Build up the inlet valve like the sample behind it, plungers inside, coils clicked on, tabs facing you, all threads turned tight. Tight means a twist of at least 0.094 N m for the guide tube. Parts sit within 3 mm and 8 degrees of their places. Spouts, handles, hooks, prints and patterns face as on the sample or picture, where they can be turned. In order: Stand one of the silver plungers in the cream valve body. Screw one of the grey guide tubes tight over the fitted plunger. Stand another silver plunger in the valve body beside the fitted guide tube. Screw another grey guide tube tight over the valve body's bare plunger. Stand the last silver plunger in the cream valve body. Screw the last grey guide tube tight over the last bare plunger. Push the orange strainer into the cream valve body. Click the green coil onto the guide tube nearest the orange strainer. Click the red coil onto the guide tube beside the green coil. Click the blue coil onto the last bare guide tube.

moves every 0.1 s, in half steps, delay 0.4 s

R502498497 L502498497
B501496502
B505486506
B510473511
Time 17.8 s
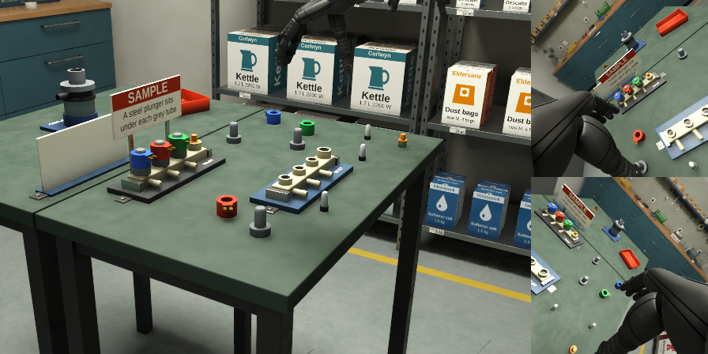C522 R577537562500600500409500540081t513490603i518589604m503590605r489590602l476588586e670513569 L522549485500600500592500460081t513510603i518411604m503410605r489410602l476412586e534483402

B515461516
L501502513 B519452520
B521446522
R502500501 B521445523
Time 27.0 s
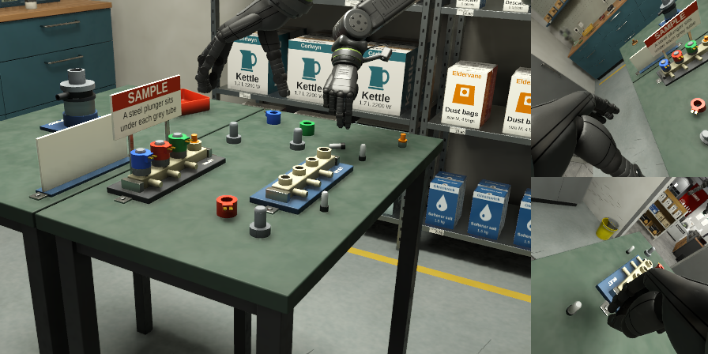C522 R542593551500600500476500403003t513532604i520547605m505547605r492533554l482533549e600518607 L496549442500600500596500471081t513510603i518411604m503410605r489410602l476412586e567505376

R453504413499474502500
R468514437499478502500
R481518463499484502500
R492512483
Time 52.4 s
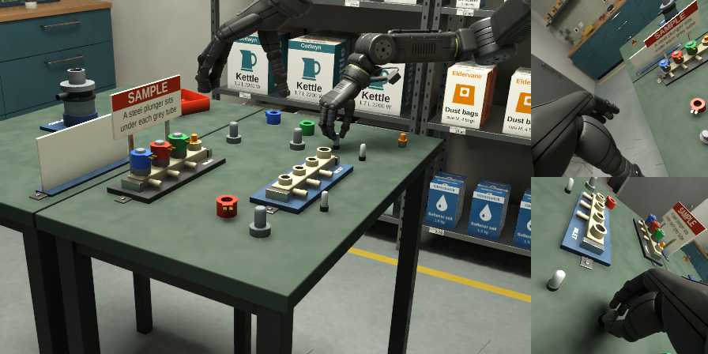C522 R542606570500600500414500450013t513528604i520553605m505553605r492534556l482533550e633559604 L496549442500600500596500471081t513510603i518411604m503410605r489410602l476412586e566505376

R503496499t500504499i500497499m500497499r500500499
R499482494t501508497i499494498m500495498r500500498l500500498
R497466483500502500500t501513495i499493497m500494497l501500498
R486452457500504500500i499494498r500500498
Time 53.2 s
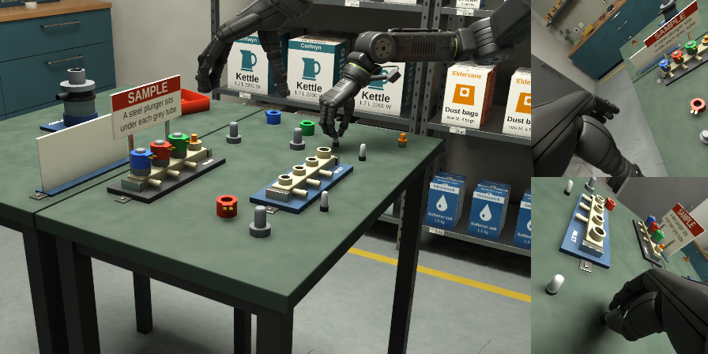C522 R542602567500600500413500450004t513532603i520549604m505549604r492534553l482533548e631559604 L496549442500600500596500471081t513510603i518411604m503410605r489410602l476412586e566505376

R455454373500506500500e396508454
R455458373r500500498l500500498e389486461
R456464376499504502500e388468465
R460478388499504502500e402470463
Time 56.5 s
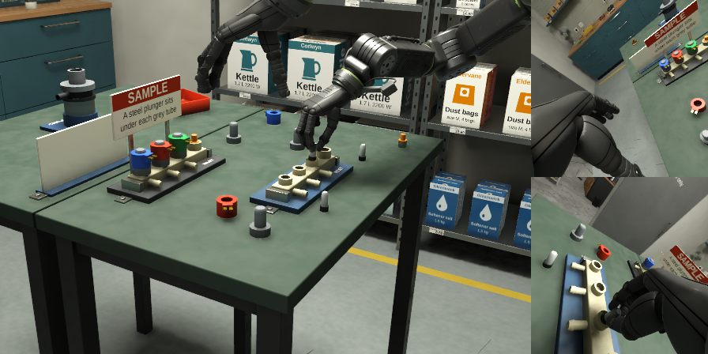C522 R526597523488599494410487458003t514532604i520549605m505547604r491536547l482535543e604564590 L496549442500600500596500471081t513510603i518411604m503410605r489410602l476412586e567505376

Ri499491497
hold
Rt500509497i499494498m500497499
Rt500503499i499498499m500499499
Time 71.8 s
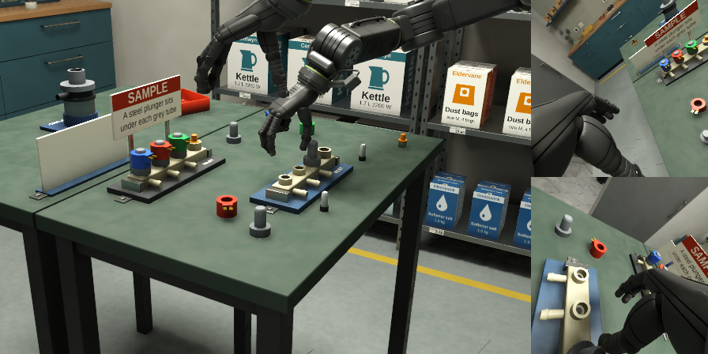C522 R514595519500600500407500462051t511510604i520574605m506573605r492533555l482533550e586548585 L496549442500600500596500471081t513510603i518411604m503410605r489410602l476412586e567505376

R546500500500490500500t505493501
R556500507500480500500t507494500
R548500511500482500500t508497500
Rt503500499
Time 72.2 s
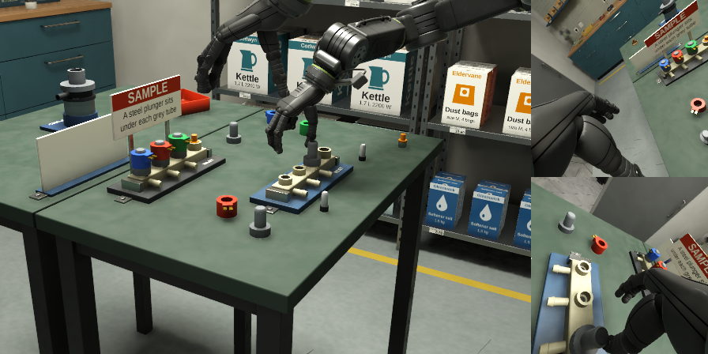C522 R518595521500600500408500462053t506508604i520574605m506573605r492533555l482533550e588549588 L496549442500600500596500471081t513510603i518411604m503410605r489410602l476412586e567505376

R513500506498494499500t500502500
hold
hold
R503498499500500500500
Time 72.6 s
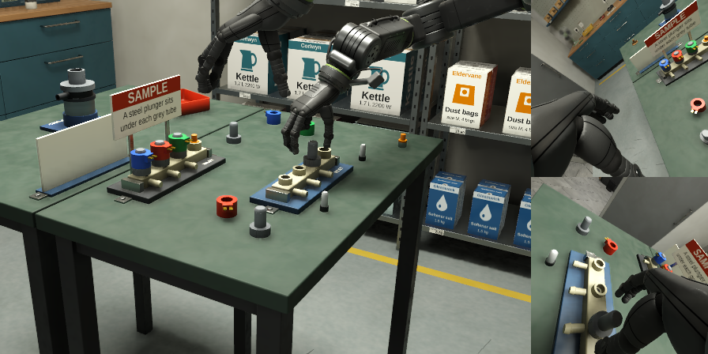C522 R525595522499600500411500454058t514503605i520574605m506573605r492533555l482533550e592549592 L496549442500600500596500471081t513510603i518411604m503410605r489410602l476412586e567505376

R503502499500498500500t500502500i500497500m500497500
R502518501502486501500t500508500i500491500m500492500
R503534502500470500500t500511500i500488500m500488500e496494502
R503536502500458500500t500511500i500488500m500488500
R503528502500456500500t500510500i500488500m500488500
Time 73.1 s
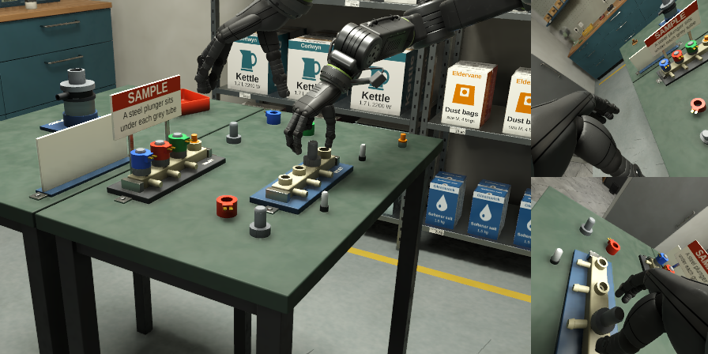C522 R525596522500600500412500453056t513505605i520574605m506573605r492533555l482533550e593549592 L496549442500600500596500471081t513510603i518411604m503410605r489410602l476412586e567505376

R502514501499466502500t500510500i500490500m500490500
Ri500499500m499500500
Rt500509497i499496498m499496498r500501499l500500499
Rt501521493i498491497m499492496r500500498l501500498
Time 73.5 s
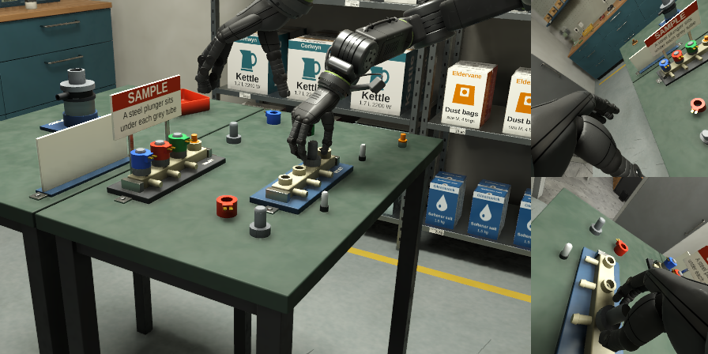C522 R525600522500600500420500440033t513515605i520561605m506561605r492533555l482533550e592547593 L496549442500600500596500471081t513510603i518411604m503410605r489410602l476412586e567505376

Rt502528489i498486495m500486494r500500497
R502502501500506500500t502526491m500487495l501500498
R502500501501534498500t502527490i498484495m500486495r500500498l501500498
R502500501501568498500r500500498
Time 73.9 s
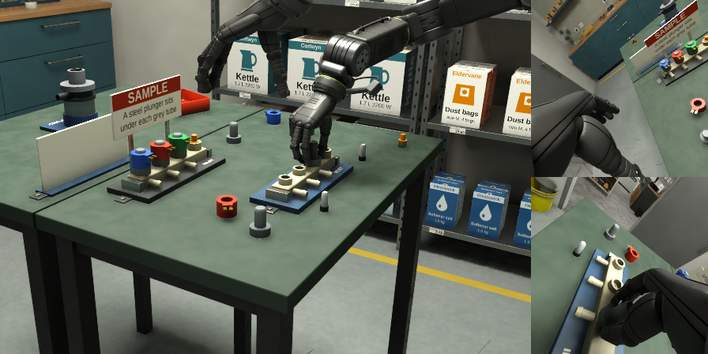C522 R525601522500600500427500431027t513519605i520558605m505559605r492534555l482533550e592547593 L496549442500600500596500471081t513510603i518411604m503410605r489410602l476412586e567505376

R502500501500596500500r500500498l500500498
R502500501499612502500
R502500501501618503500r500500498l500500498e488548451
R503500499499618502500e454500450
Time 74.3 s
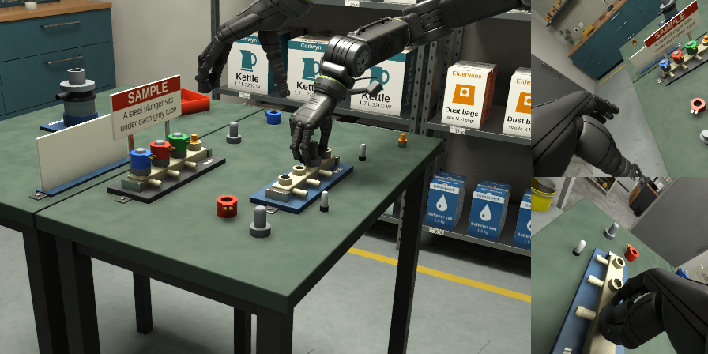C522 R525601522500600500422500437025t513520604i520557605m505557604r492533552l483533547e592548593 L496549442500600500596500471081t513510603i518411604m503410605r489410602l476412586e567505376

R503500495499610502500e405408455
R504500498499602502500r499501498l500501499e376334445
R502500504503584502500m500484494e385324439
R502498511503558502500t511526491i498486496m500482494e423372446
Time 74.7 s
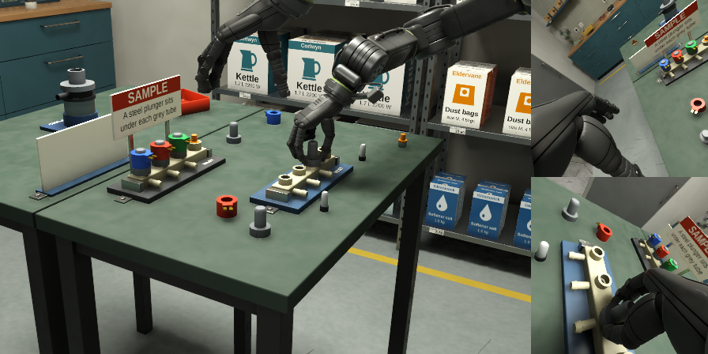C522 R525601522501600500401501489025t512520604i520557605m504558604r492533550l483533545e591555586 L496549442500600500596500471081t513510603i518411604m503410605r489410602l476412586e567505376

hold
Rt512526491r500501499l500501499
hold
hold
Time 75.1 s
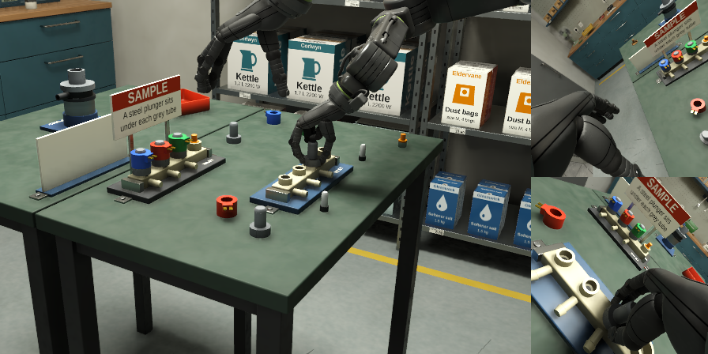C522 R525601521500600499408501539024t506521603i520556605m505560605r492534548l482534544e574532578 L496549442500600500596500471081t513510603i518411604m503410605r489410602l476412586e567505376

Rt511527490i497485495r500501500
Rt507516496i498492498m500491497
Rt500502500i500499500m500499500r500499500e496494495
R504498505t500499500i500501500m500501500r500499500
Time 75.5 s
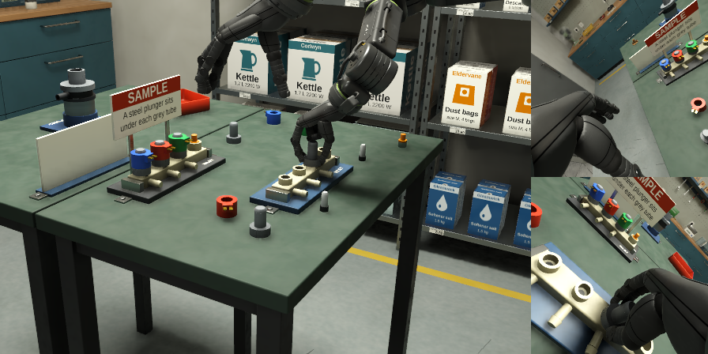C522 R525601522500600500412500547024t508520604i521556605m505558605r492535547l482535543e572529577 L496549442500600500596500471081t513510603i518411604m503410605r489410602l476412586e567505376

R505496503t500499500i500502500m500502500e493480493
R503488502t501499500i499502500m500502500e491472489
R502474501t500498500i499502500m500503500e489456488
R507464504500496500500t502492500i499508500m500507500r500500502l500500501e494440498
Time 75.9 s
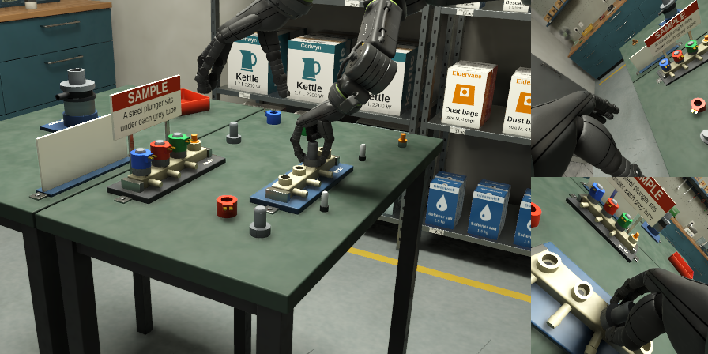C522 R525601522500600500412500547027t507519604i522557605m505559605r492534547l482535543e572528576 L496549442500600500596500471081t513510603i518411604m503410605r489410602l476412586e567505376

R517464514500486500500t503493500i499508500r500499503l500498505e502430508 Le499500502
R535472534500474500500t504495500i499506500m500504500r500501505l500499504e518432531
R559486562500464500500t503499500i500502500r500500505l500499502
R583498585501456498500l500500501
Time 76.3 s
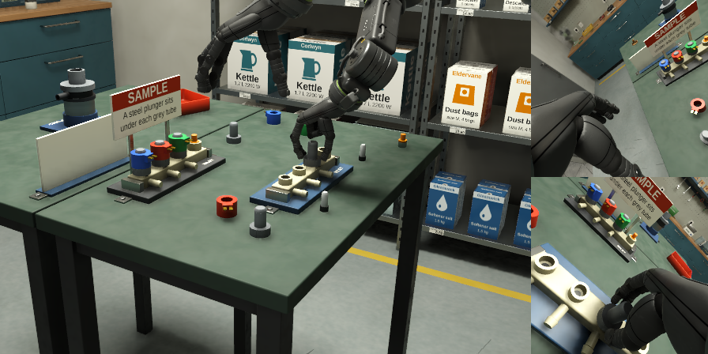C522 R525599522500600500412500547034t508516604i521561605m505563605r492534548l482535543e571522575 L496549442500600500596500471081t513510603i518411604m503410605r489410602l476412586e567505376

R599508601501452498500r500499503l500500501e604498628
R606512603498452499500r500500502l500500502e635524640
R606516601498452499500e662546636 Le497500501
R595518591500454500500r500500501l501500502e664548614
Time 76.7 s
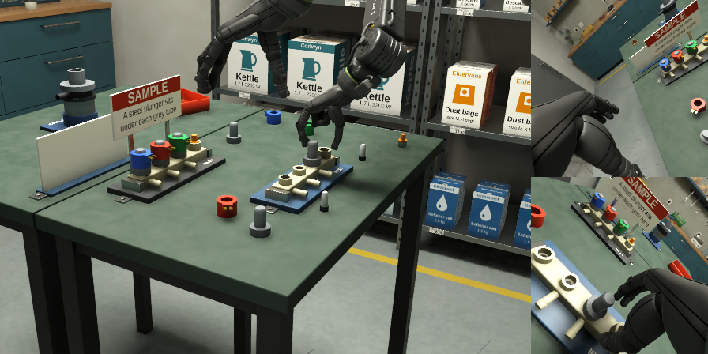C522 R532596530499600500405499532043t512511604i520567605m505567605r492534553l482533547e576513584 L496549442500600500596500471081t513510603i518411604m503410605r489410602l476412586e567505377

R576520573500458500500e647544583
R555520551502466501500e611532554
R531514529500478500500
hold
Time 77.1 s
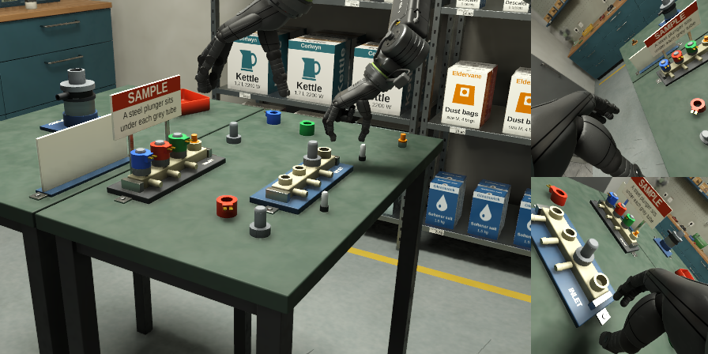C522 R548598546500600500400500506043t512512604i520567605m505567605r492534555l482533549e598518606 L496549442500600500596500471081t513510603i518411604m503410605r489410602l476412586e567505376

hold
hold
R502498501
hold
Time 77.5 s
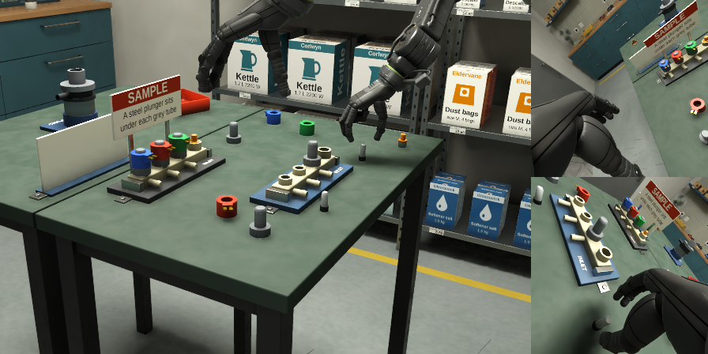C522 R554600552500600500400500491043t512512604i520567605m505567605r492534556l482533550e612522612 L496549442500600500596500471081t513510603i518411604m503410605r489410602l476412586e566505376

R502506501t500505501i500495500m500495500
R502524501t500511501i500489500m500489500
R502534501t500512500i500488500m500488500
R502532501t500512500i500487500m500487500
R502520501t500505500i500495500m500496500
R502510501t501506499i499497499m500498499r500500499
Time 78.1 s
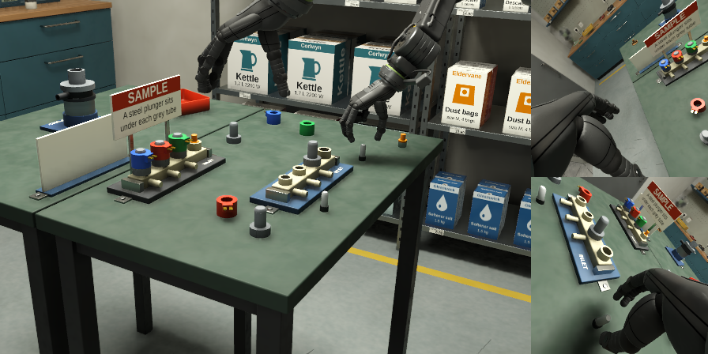C522 R554601552500600500400500491039t512514605i520565606m505565605r492534556l482533550e613522612 L496549442500600500596500471081t513510603i518411604m503410605r489410602l476412586e566505376

Rt500502500i500496500m500496500r499500500
Ri500499500m500499500
Rt500505498i500497499m500497499r500500499
Rt500502500i500498500m500498500r501500500
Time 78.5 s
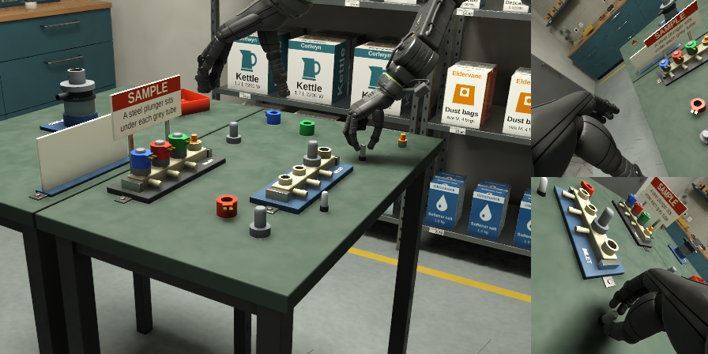C522 R554606552500600500400500491014t512525605i520552606m505553606r492534556l482533550e612525612 L496549442500600500596500471081t513510603i518411604m503410605r489410602l476412586e566505376

Rt500503499i500498499m500498499
Rt501507498i499495499m500496499r500500499l500500499
R499492497r500500497l500500498
R497474493500502500500t501506498i499497499m500498499
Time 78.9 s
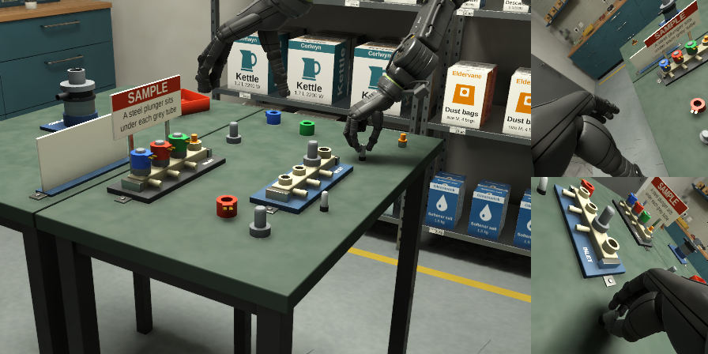C522 R554606553500600500400500491008t513529604i520550605m505550605r491534555l482533550e612525612 L496549442500600500596500471081t513510603i518411604m503410605r489410602l476412586e566505376

R485456480500504500500t501506498i499496499m500498499l501500498
R466444458500506500500t501508498i499495499m500497499r500500498l501500498e445474477
R447438435500508500500i499495498r500500498e418472464
R431436420i499494498r500500498l500500498e399468449
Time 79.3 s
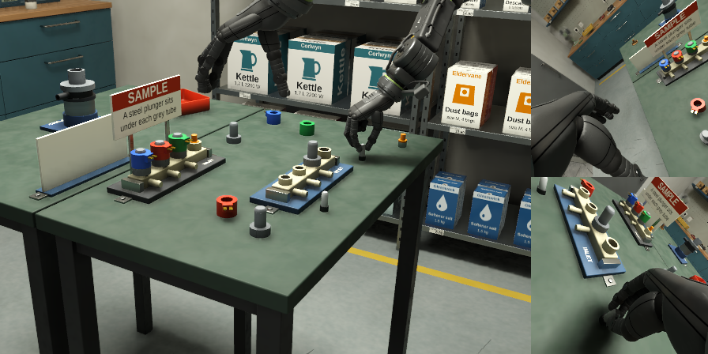C522 R554605552500600500400500491005t512531604i520549605m505548605r492534553l482533548e612525612 L496549442500600500596500471081t513510603i518411604m503410605r489410602l476412586e566505376

R424438410500508500500t501509498m499496499r500500498l500500498e393472437
R421440406500508500500e392472427
R421442403502508501500r499501498l500500498e398476419
R421440403501508503500t501507497i499495498m500498498e406472414
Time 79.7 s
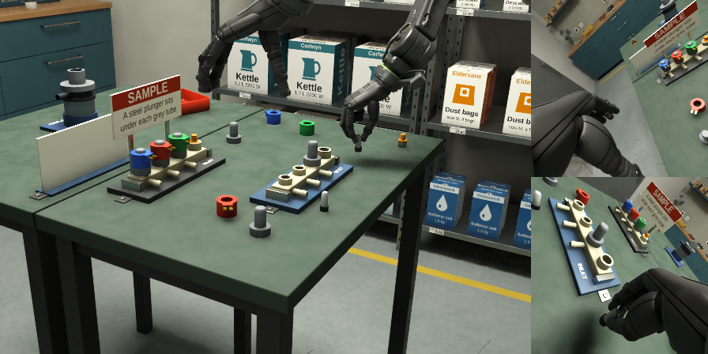C522 R548597546500600500400500494005t512531604i520548605m506548605r492534551l483533546e602520607 L496549442500600500596500471081t513510603i518411604m503410605r489410602l476412586e566505376

R421444403499506502500t501504498i499496499m500499499l500501499
R422450404499506502500t501502499i499497499m501500500r500501500l500501500
R429466413499508502500t501504499i499496499r500501501l500501501
R440486425499508502500t502509498i499493498m500497499
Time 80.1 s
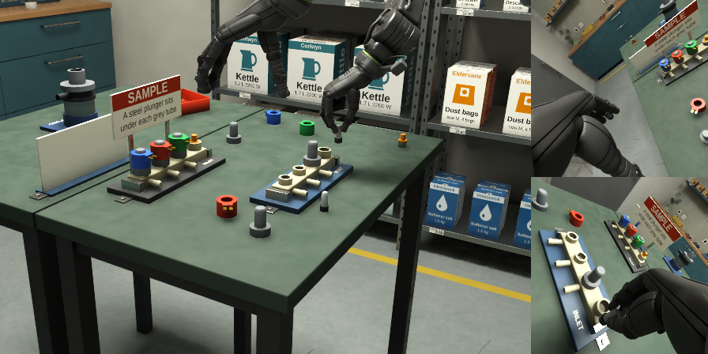C522 R536588531500600500400500499004t512531604i520549605m505547605r492534549l482533544e585516595 L496549442500600500596500471081t513510603i518411604m503410605r489410602l476412586e567506376

R455512445499508502500t502512496i498492497m500495498r500501499
R474542468499508502500l500500499e472528452
R487562487t501508498i498494498m500497499
R498566496499506502500t501505498i499495498m500499499
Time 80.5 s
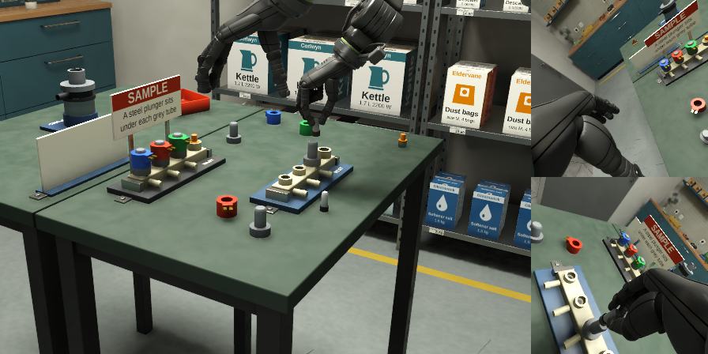C522 R523581516500600500400500502005t512531604i520549606m505548605r492535549l482534544e574514582 L496549442500600500596500471081t513510603i518411604m503410605r489410602l476412586e567506376

R501554498t501503499i499496499
R503534502500504500500t501502499i499497499m500500499r500500501l500500501
Rt501503499r500499502l501500502
Rt501504498i499496498
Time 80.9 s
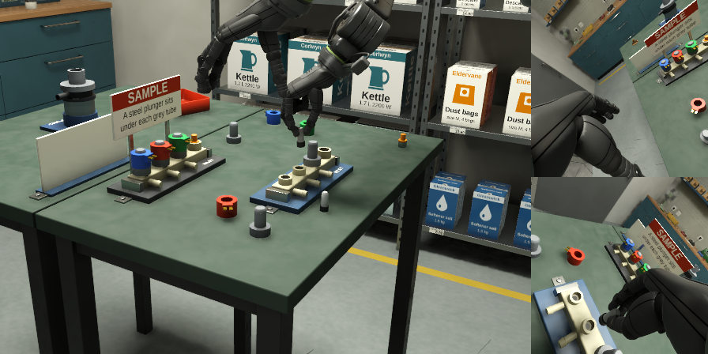C522 R519587511500600500400500506004t512531604i520549606m505547605r492536548l482535544e571519575 L496549442500600500596500471081t513510603i518411604m503410605r489410602l476412586e567505376

Rt501507498i499495498m500499500
Rt501509497i499494498m500498500r500501499l500500499
Rm500497499r500501498
R504500501499500504500i499493498l500500498
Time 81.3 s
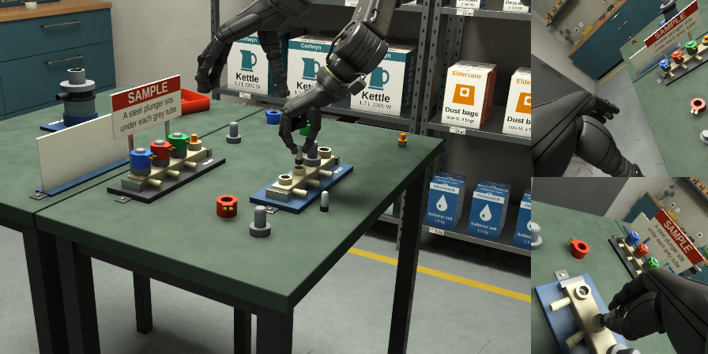C522 R518593511500600500400500508005t513530604i520549606m505547604r492535549l482534545e571522574 L496549442500600500596500471081t513510603i518411604m503410605r489410602l476412586e567505376

R507500500498500513500r500501498l500501499
R512502501498500525500l500501499
R513502502497500529500
R513504502495500528500
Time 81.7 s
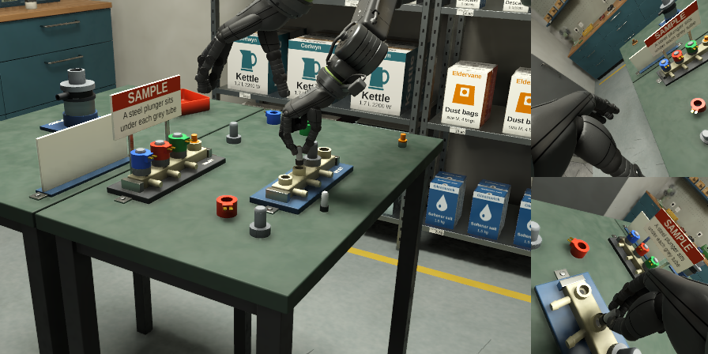C522 R519593511500600500400500509004t512531604i520548605m505547605r492536548l482534544e571522574 L496549442500600500596500471081t513510603i518411604m503410605r489410602l476412586e567505376

R509506501497500519500
R504508501
R502512501498500499500e498502496
R499514502498500489500
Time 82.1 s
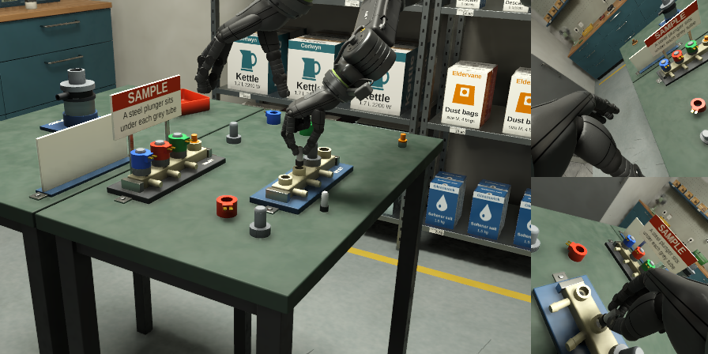C522 R519593511488599499401489509004t512531604i520548605m505547604r492536547l482535543e572525577 L496549442500600500596500471081t513510603i518411604m503410605r489410602l476412586e567505376

R496518502499500480500
R494516501497500479500
R497510501498500484500
R499504502
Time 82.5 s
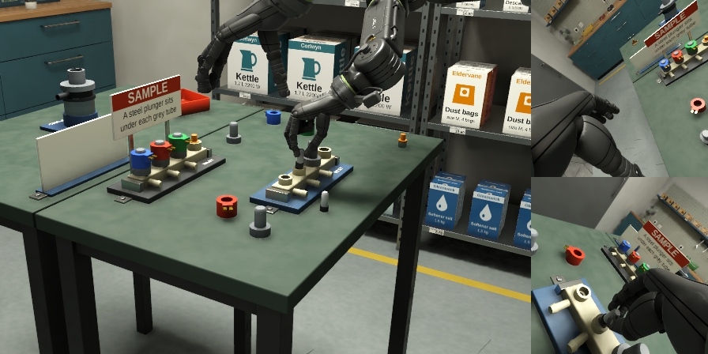C522 R520595511483599498402484509004t512531604i520548605m505547604r492536547l482535543e572527577 L496549442500600500596500471081t513510603i518411604m503410605r489410602l476412586e567506376

hold
hold
hold
hold
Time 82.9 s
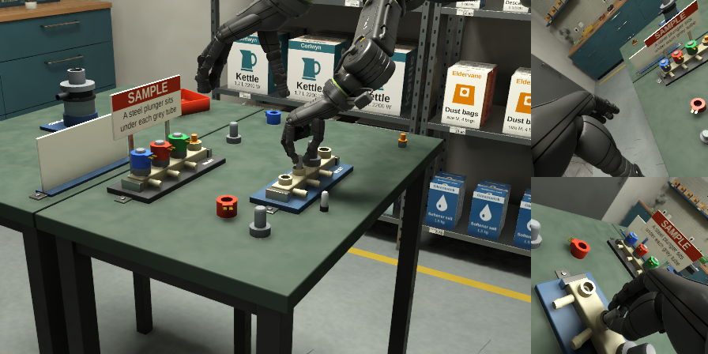C522 R519598511493600497401494509004t512531604i520548605m505547604r492536547l482535543e572526576 L496549442500600500596500471081t513510603i518411604m503410605r489410602l476412586e567506376

hold
hold
R503502502
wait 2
R502500501t502507498i499495498m500498500
Rt501503499i500498499m500499500
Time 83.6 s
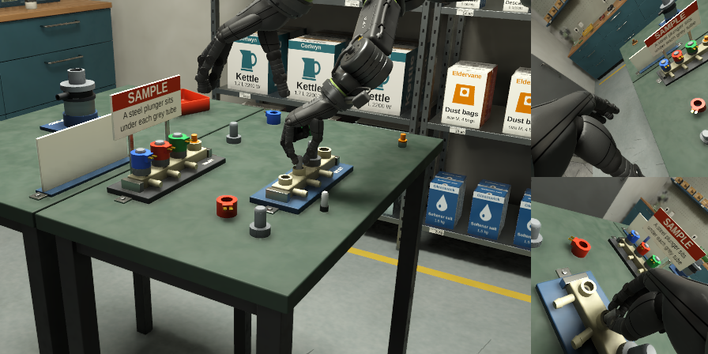C522 R519598511494600497401494509004t512531604i520548605m505547604r492536547l482535543e572526576 L496549442500600500596500471081t513510603i518411604m503410605r489410602l476412586e567506376

R502498501t500499500i500501500m500501500
R502494501t500499500i500501500
R502482501t500498500i500502500m500502500
R502466501500498500500t500498500i500502500m500503500
R502454504t500495500i500506500m500506500r500500501l500500501
R499450512501496498500t500489500i499511500m500511500r500498503l500498502e504462512
R488458535501494498500t500484501i499515500m500516501r500499503l501497503e510462521
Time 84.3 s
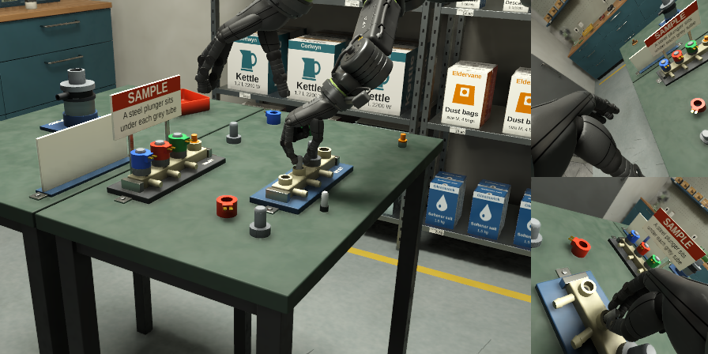C522 R519598511494600497401494509007t512529604i520549606m505548604r492536547l482535543e572526576 L496549442500600500596500471081t513510603i518411604m503410605r489410602l476412586e566506376

R473468561501494498500i500512500r500498505l500499503
R458486590501492498500t500492500r500499503l500500502
R450498609501492498500i500503500m500503500r500500502l500500502
R447508621502492497500r500500502
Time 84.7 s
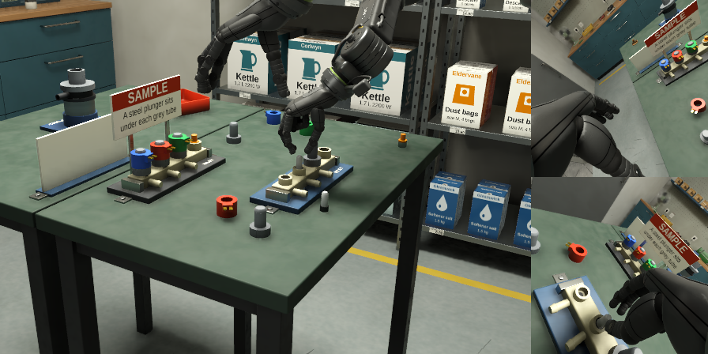C522 R519591511494600497400495507022t512522604i520557605m506556605r492535549l482534544e572521578 L496549442500600500596500471081t513510603i518411604m503410605r489410602l476412586e567505376

R444512626501492498500e527494538
R444514626501494498500r500499502l500500501
R442514628501494498500r500500502l500500501
R442514628503494499500l500500501
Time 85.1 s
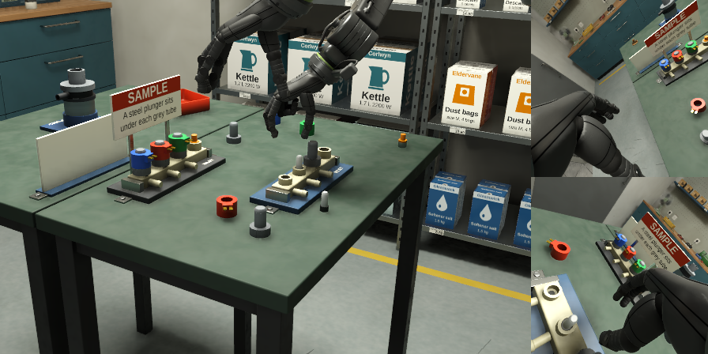C522 R512589525496600497400496503042t512512604i520567606m506567605r492534552l482533547e577518586 L496549442500600500596500471081t513510603i518411604m503410605r489410602l476412586e567505376

R442514628503492499500l500500501
R444516626503492499500l501500502
R442516625503492499500
R445516620503492499500
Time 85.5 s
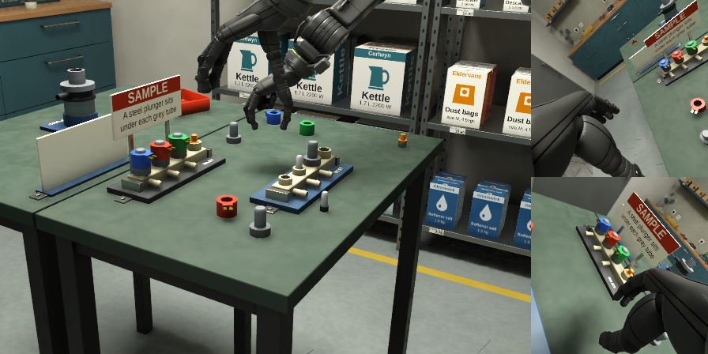C522 R502591544498600498400498499043t512511604i520567606m506567605r492534555l482533548e581518590 L496549442500600500596500471081t513510603i518411604m503410605r489410602l476412586e567505376

R449516611
R459518588502494501500
R472520566503494499500
R486516539
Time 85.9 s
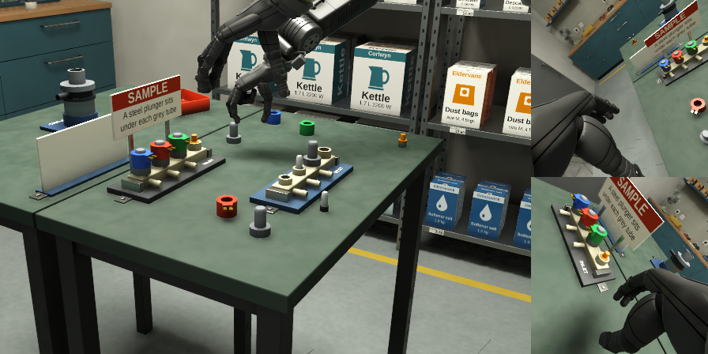C522 R493594564499600499400499495043t512511604i520567606m506567605r492534555l482533550e581521590 L496549442500600500596500471081t513510603i518411604m503410605r489410602l476412586e567505376

hold
hold
hold
hold
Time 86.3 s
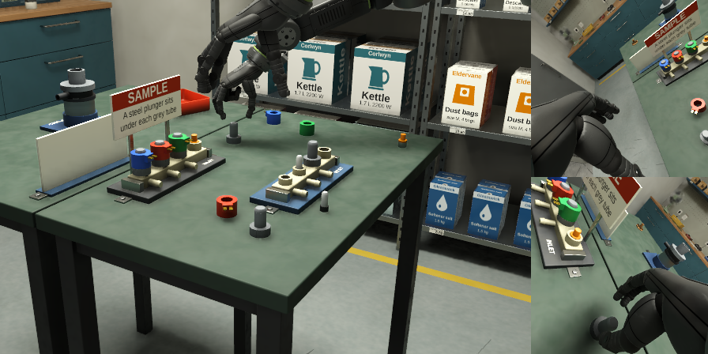C522 R486597577500600500400500492043t512511604i520567606m506567605r492534555l483533550e579528587 L496549442500600500596500471081t513510603i518411604m503410605r489410602l476412586e567506376

hold
hold
hold
R505496496
hold
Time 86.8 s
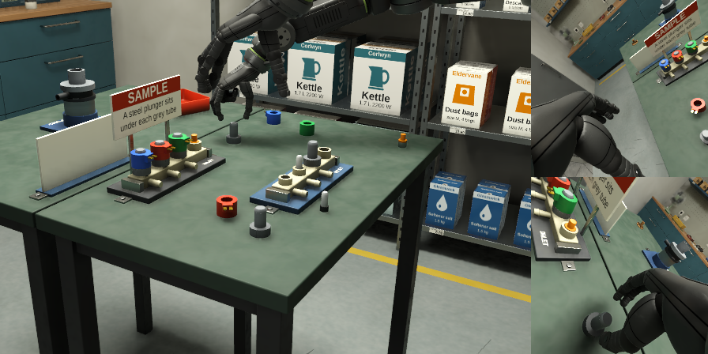C522 R485598579500600501400500491043t512511604i520567606m506567605r492534555l483533550e579529586 L496549442500600500596500471081t513510603i518411604m503410605r489410602l476412586e567506376

hold
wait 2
R504520501t500506500i500494500m500494500
R504540501497500501500t500511500i500489500m500489500
R504544501t500512500i500488500m500488500
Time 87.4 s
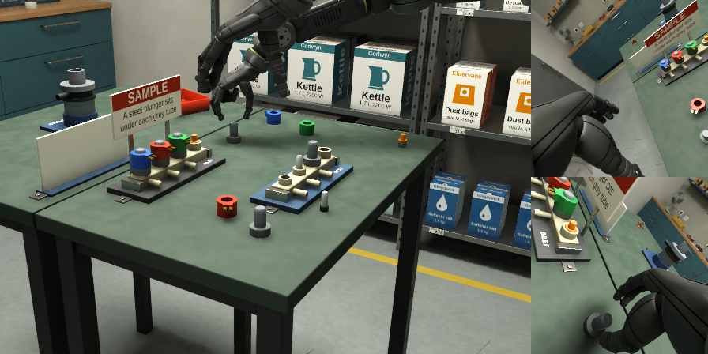C522 R485598579500600501400500491043t512511604i520567606m506567605r492534555l483533550e579528586 L496549442500600500596500471081t513510603i518411604m503410605r489410602l476412586e567505376

R503532502t500511500i500488500m500488500
R503516502t500509500i500494500m500494500
Rt500503500i500495500m500496500
Rt500499499m500498499
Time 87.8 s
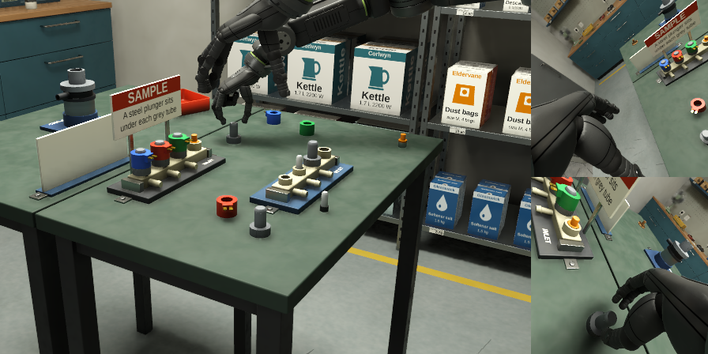C522 R486602578500600500400500491025t512520604i520558606m506558605r492534555l483533550e578532585 L496549442500600500596500471081t513510603i518411604m503410605r489410602l476412586e567506376

Rt501507498i499494498m499494498r500500499l500500499
Rt502517494i499491496m499491496r500500497l500500498
R503496499500498500500t503522492i498490496m499490496
R506482494502490501500l500500498
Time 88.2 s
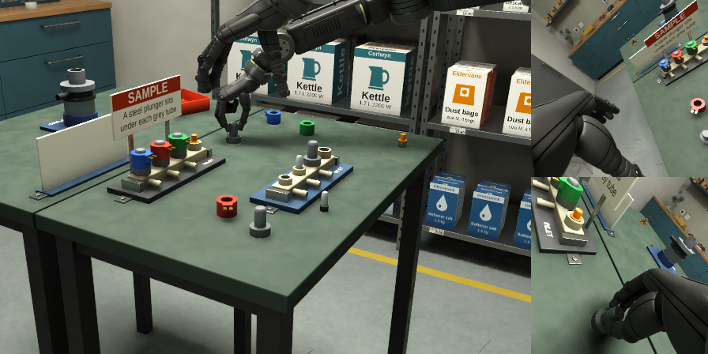C522 R486604579500600499400500491015t512525605i520552606m506552606r492534555l483533550e578533584 L496549442500600500596500471081t513510603i518411604m503410605r489410602l476412586e567505376

R510468485502478501500t502521492i498490497m500490496r500500498l501500498e504482512
R521458461500466500500i498489496r500500498
R535456434500458500500r500500498l500500498
R548458407500454500500
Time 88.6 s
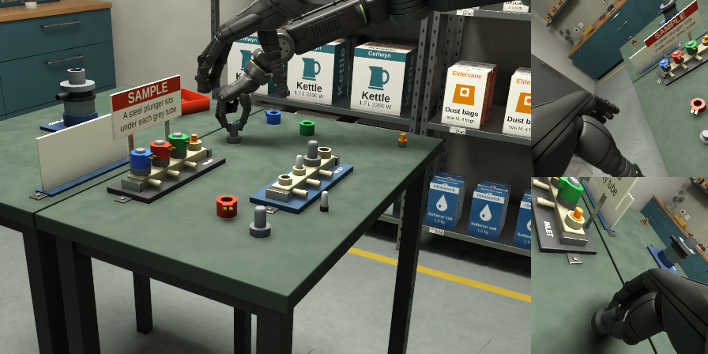C522 R486604579500600500401500490011t513527604i520550605m505550605r492534553l482533548e578533584 L496549442500600500596500471081t513510603i518411604m503410605r489410602l476412586e567505376

R557462391500452500500t502520493r500500498l500500498
R561464382500450500500
R561468377498450499500
R562468376498450499500t501518493i499490496m499491495r499501498l500501498e504482505
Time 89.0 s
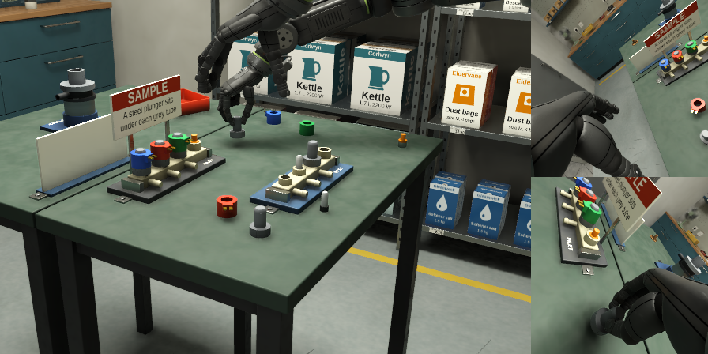C522 R489598570500600500404500470011t513527604i520550605m505550605r492534551l482533546e581528589 L496549442500600500596500471081t513510603i518411604m503410605r489410602l476412586e567506376

R562470376498450499500t501517494i499491497m499491496e497484498
R564472374498448499500t501516494m500492496e490486490
R562472376498448499500r500501499l500501499e486490485
R564472374498448499500
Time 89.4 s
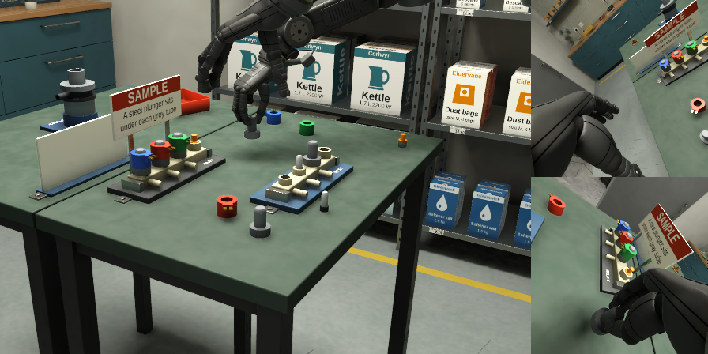C522 R498593552499600500416500446011t513526604i520550605m505550605r492534549l482533544e583525592 L496549442500600500596500471081t513510603i518411604m503410605r489410602l476412586e567506376

R562472376498450499500
R561474382500450500500t502518494i498491497m499491496r500501499
R554478392500452500500
R545488412500454500500
